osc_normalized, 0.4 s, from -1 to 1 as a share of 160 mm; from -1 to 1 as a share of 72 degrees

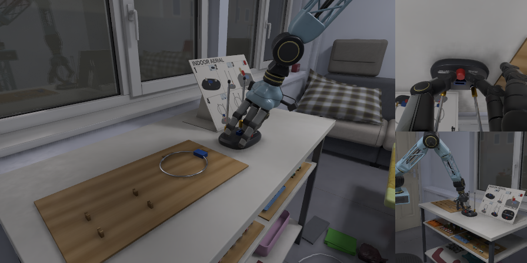R 679 -98 55, 28 10 -95, -26 96 3, 16, tips 0 -22 175, 30 95 177, 0 18 178, -30 95 176. Camera 152 457 352, 78 -50 -38, -54 -84 0

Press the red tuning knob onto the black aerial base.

[0.001, -0.001, -0.021, 0.000, 0.000, 0.000, 1.00, 0.000, 0.089, -0.056, 0.000, 0.013, -0.007, 0.000, -0.119, -0.100, 0.000, 0.012, -0.006]
